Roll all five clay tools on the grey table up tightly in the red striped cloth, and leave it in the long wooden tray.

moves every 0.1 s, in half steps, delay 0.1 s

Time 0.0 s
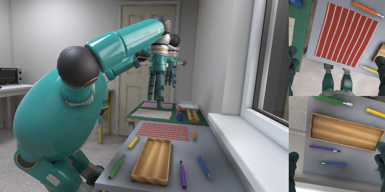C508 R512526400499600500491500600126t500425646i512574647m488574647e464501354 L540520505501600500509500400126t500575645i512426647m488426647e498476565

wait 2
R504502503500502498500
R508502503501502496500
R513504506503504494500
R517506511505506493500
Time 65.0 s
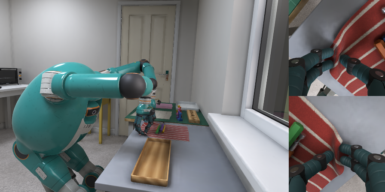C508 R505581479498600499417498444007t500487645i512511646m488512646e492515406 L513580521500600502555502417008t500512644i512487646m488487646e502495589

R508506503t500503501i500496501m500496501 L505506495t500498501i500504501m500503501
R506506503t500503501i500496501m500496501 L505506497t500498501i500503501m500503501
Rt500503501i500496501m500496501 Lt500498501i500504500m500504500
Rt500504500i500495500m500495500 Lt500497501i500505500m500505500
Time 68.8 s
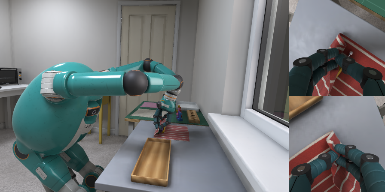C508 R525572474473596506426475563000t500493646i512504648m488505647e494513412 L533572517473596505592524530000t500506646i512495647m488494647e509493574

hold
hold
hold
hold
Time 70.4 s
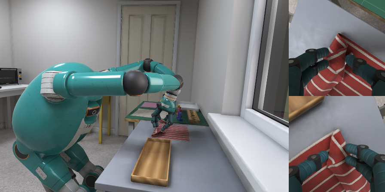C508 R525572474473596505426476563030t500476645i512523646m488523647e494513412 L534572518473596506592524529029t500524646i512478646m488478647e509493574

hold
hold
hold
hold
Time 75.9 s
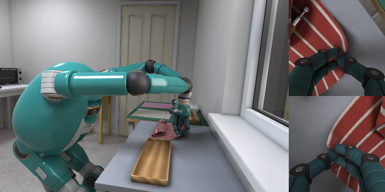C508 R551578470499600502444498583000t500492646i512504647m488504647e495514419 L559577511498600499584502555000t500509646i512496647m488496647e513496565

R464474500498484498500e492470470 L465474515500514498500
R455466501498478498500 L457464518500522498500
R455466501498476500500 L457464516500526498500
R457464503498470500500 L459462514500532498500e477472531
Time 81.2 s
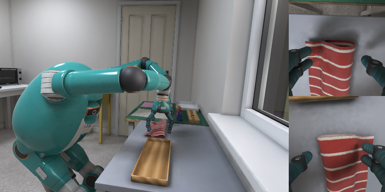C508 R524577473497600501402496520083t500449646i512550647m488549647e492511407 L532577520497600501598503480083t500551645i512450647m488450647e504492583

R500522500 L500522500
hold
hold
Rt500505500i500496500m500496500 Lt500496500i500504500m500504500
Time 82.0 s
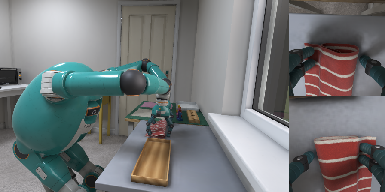C508 R524581473497600501402497520074t500453645i512545647m488544647e492513407 L532580520497600500598503480074t500547645i512455646m488456647e505493583

Rt500502500i500495500m500495500 Lt500498500i500505500m500505500
Rt500503500i500495500m500495500 Lt500497500i500505500m500505500
Rt500505500i500495500m500495500 Lt500495500i500505500m500505500
Rt500505500i500495500m500495500 Lt500495500i500505500m500505500
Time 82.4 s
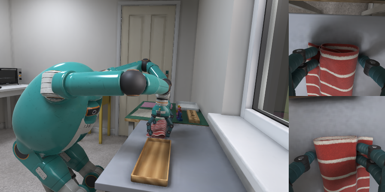C508 R524581473497600501402497520066t500455645i512539647m488539647e492513407 L532580520497600501598503480066t500544645i512461646m488461647e505493583

Rt500505500i500495500m500495500 Lt500495500i500505500m500505500
Rt500505500i500495500m500495500 Lt500495500i500505500m500505500
Rt500505500i500495500m500495500 Lt500495500i500505500m500505500
Rt500505500i500495500m500495500 Lt500495500i500505500m500505500
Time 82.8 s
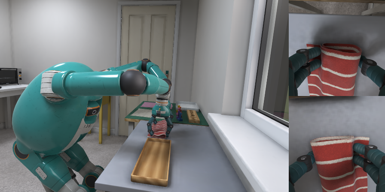C508 R524580473497600501402497520057t500460645i512534647m488534647e492513407 L532580520497600501598503480056t500540645i512466647m488466647e505493583

Rt500505500i500495500m500495500 Lt500495500i500505500m500505500
Rt500505500i500495500m500495500 Lt500495500i500505500m500505500
Rt500505500i500495500m500495500 Lt500495500i500505500m500505500
Rt500505500i500495500m500494500 Lt500495500i500505500m500505500
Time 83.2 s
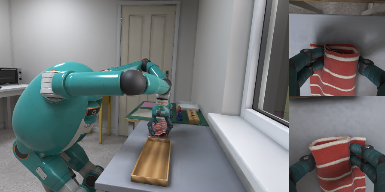C508 R524580473497600501402497520047t500465645i512528647m488529647e492513407 L532580520497600501598503480046t500534645i512472647m488472647e505493583

Rt500505500i500495500m500494500 Lt500495500i500505500m500505500
Rt500505500i500494500m500494500 Lt500495500i500505500m500505500
Rt500505500i500495500m500494500 Lt500495500i500505500m500505500
Rt500505500i500494500m500494500 Lt500495500i500505500m500506500
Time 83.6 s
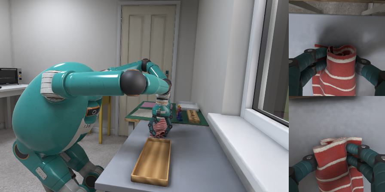C508 R524580473497600501402497520035t500470645i512522647m488523647e492513407 L532580520497600500598503480035t500529645i512478647m488477647e505493583

Rt500505500i500494500m500494500 Lt500495500i500505500m500506500
Rt500505500i500494500m500494500 Lt500495500i500505500m500506500
Rt500505500i500494500m500494500 Lt500495500i500505500m500506500
Rt500505500i500494500m500494500 Lt500495500i500505500m500506499
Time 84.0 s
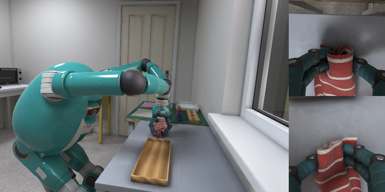C508 R524580473497600501402497520024t500475646i512515647m488517648e492513407 L532580520497600500598503480023t500524646i512484647m488483647e505493583

Rt500506500i500494500m500493499 Lt500495500i500505500m500507499
Rt500506500i500494500m500498499 Lt500495500i500505500m500506499
Rt500506500i500494500 Lt500495500i500505500m500505500
Rt500506500i500494500 Lt500494500i500505500m500505500
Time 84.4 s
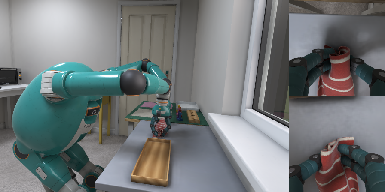C508 R524580473497600501402497520014t500480646i512509647m488514647e492513407 L532580520497600500598503480014t500520646i512489647m488489647e505493583

Rt500506500i500494500 Lt500494500i500505500m500505500
Rt500506500i500494500 Lt500494500i500506500m500506500
Rt500506499i500495499 L500502500t500493499i500506499m500507499
Rt500507499 Lt500497499i500507499m500508499
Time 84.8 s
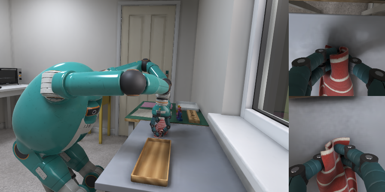C508 R524580473497600501402497520005t500486646i512503648m488514647e492513407 L532580520497600500598503480007t500516647i512493648m488492648e505493583

Rt500507499 Lt500495498i500504498m500504498
Rt500504498i500496498m500497499 Lt500489496i500508496m500509496
Rt500510496i500491496m500492498 Lt500482493i500512494m500513494
Rt500515492i500486493m500488495 Lt500479491i500515493m500515493
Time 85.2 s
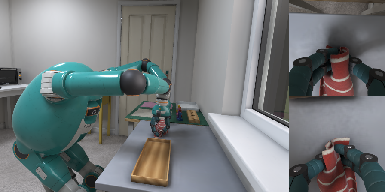C508 R524580473497600501402497520002t500489646i512503647m488512646e492513407 L532580520497600500598503480004t500516647i512494647m488494647e505493583

Rt500517491i500485492m500488495
R500502498t500516492
hold
R500502498
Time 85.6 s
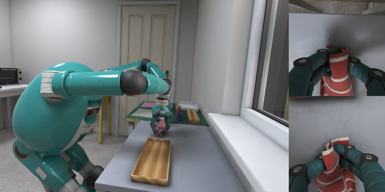C508 R524580473497600501402496520000t500490645i512503647m488508645e492513407 L532580520497600500598503480003t500515646i512495647m488494647e505493583

hold
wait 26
R500500498 L502500502
R500488498 L502488502e496488497
R500474500 L500474500
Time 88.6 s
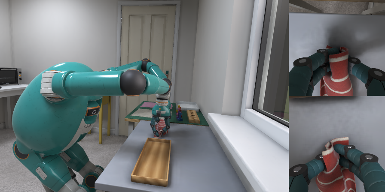C508 R524580473496600501402496520000t500490645i512503647m488508645e492512407 L532580520497600500598503480003t500515646i512495647m488495647e505492583

R500464500 L500466500
R500466500 L500468500
R500480500 L500480500
R500492500 L500492500
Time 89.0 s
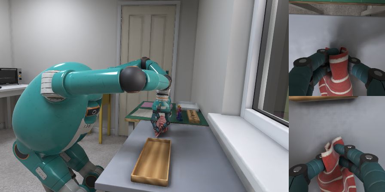C508 R524574473497600501402497520000t500490645i512503647m488507645e492509406 L532574520497600501598503480002t500515646i512495647m488495647e503490584

hold
hold
hold
hold
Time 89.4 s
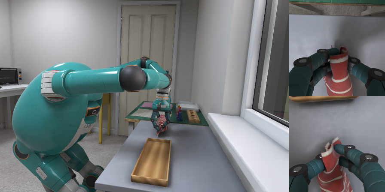C508 R524573473497600501402496520000t500490645i512503647m488507645e492509406 L532573520497600501598503480002t500514646i512495647m488495647e503490584

Lt500484493i500512495m500511495
Lt500488495i500508496m500508496
Lt500492497i500505498m500505498
hold
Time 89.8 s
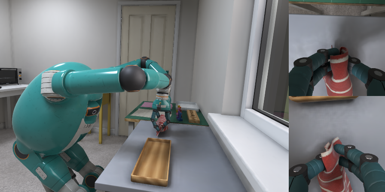C508 R524573473497600501402496520000t500490645i512503647m488507645e492509406 L532573520497600501598503480003t500515646i512495647m488495647e503490584

Li500506497
Lt500490496i500507497m500507497
Lt500489496m500508497
Li500508496m500508496
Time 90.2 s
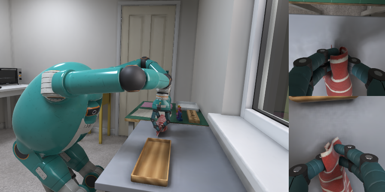C508 R524573473497600501402496520000t500490645i512503647m488507644e492509406 L532573520497600501598503480003t500515646i512495647m488494647e503490584

L500498500t500488495i500509496m500509496
R500480500 L500480500t500487495m500510496
R500456498 L500456500t500486494i500510496m500510495
R500438490 L499438492t500485493m500511495
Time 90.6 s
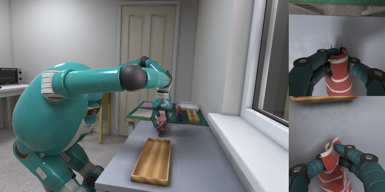C508 R524570473497600501402496520000t500490645i512503647m488507644e492508407 L532570520497600501598503480003t500514646i512495647m488494647e503490584

R497434477498500498500 L497434477500500498500t500484493i500511495
R496450447497500491500 L498450447499500492500i500511495m500512495
R495476416496500485500e461476427 L497476417498500486500t500483492i500512494m500513494e515470444
R496494398497500481500e451486411 L498494398497500481500t500482492i500512494
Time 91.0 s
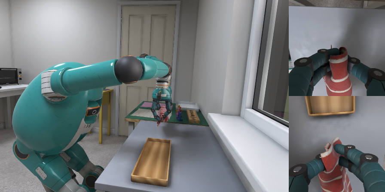C508 R524559463503600499402503519000t500490645i512503647m488507644e486501397 L532558509503600500598497480001t500514646i512497646m488494647e503483578

R494502394497500481500e445492412 L496502394497500479500m500514493
R494506396497500481500 L498504396495498479500t500487494i500508496m500511495
R494504396495500481500 L498504396495498479500t500491497i500505498m500507497
R494504396495500481500 L496504396495498479500t500493497i500504498m500506497
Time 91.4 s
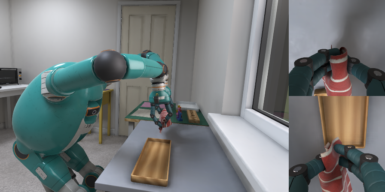C508 R524559440518598497403518519000t500490645i512503647m488507644e473500378 L532559487518598497597482481000t500513646i512498646m488494647e508480559

R496506396495500479500 L496504394495500479500
R496506394495498479500 L496504394495500479500e497490400
R494504396495498481500 L496504394495500479500t500493497m500507497
R494504396497500481500 L496504396495500479500
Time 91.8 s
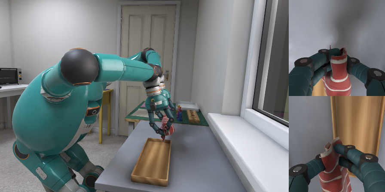C508 R523560420531595494407531518000t500490645i512503647m488507644e460501366 L532560466531595495593469482000t500513646i512498646m488494647e509479543

R496504396497500479500 L496506396495500479500i500503499
R496506396495500479500 L498506396495500479500
R494506398495500481500 L496504398495498479500e469512402
R496504412497500483500 L498504413495498483500e469512416
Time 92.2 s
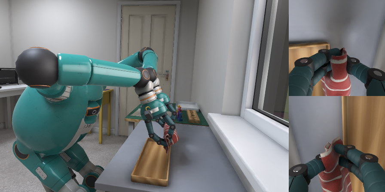C508 R523561394546588491413547516000t500490645i512503647m488507644e436503355 L531561441546588492587453483000t500513646i512498646m488494647e503481515

R497502431498500486500 L499502431496500485500
R498502459497500491500 L500502462
L498500486
hold
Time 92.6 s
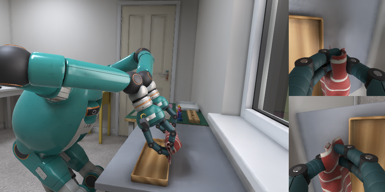C508 R522562384552585490416553515000t500490645i512503647m488507644e428502353 L531562431552585491584447484000t500512646i512498646m488494647e500483506

L500500502
R500498500
hold
hold
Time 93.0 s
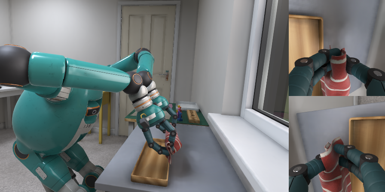C508 R522561384552585490416553515000t500490645i512503647m488507644e428502353 L531561431552585491583447484000t500512646i512498646m488494647e500483506

hold
Lt500494498
hold
hold
